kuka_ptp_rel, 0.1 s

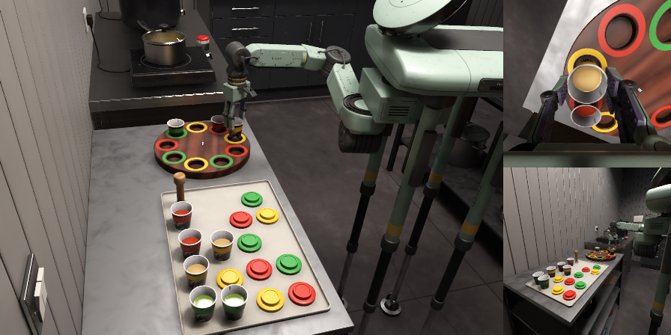R joints 92 103 -77 110 -73 97 -114, 594 -256 902, 0 0 -100, 71 71 0, 51. Torso joints 585. Base. Camera 626 1120 1657, -6 -82 -57, -100 4 5

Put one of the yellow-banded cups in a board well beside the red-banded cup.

PTP_REL {A1 0.21, A2 -0.46, A3 -0.51, A4 0.43, A5 -0.58, A6 -0.41, A7 0.02}
GRIP(47.0)
